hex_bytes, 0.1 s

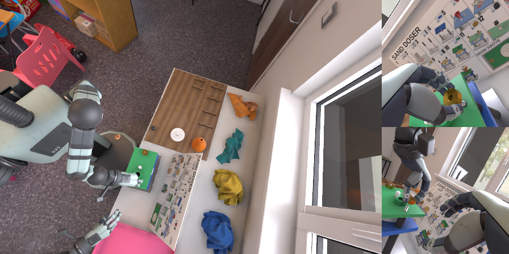R -254 843 -96, 27 75 60, 82 -51 27, 50, tips 13 8 105, 20 71 105, 5 71 105, -8 34 55. L -186 871 33, 0 100 -4, -100 1 1, 23, tips 13 -20 104, 20 -55 105, 5 -56 105, -8 -36 47. Base. Camera 1829, 9 93 35, 100 -10 0

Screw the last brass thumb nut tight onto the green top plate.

8008008008008008006278008008008008008008008008008008008007E78098308037D57FFE80800800800800800800800800800800800800800800800
